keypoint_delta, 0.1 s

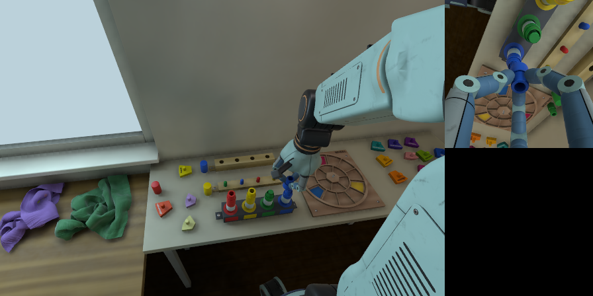R 189 505 339, 0 100 5, -15 -4 99, 15, tips 0 -14 146, 14 8 146, -14 8 146. Base. Camera 661, 0 74 67, 100 0 0

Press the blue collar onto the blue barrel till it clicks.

R508506498500499514505501486t500515492i481488488m519489488 B500500500
